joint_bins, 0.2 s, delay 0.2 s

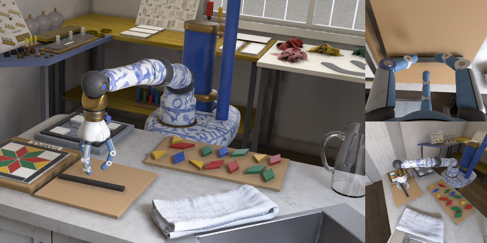R joints -12 66 -56 35 49 92 -80, 694 -28 68, 0 0 -100, 45 89 0, 42, tips 0 -29 146, 25 14 147, -25 15 147. Torso joints 524. Base. Camera 1986 664 789, -88 -29 -36, -34 94 7

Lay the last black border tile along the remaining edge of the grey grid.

126 129 129 134 127 122 126 67 128 128 128 129 128 129 127 129 129 128 128 128 128
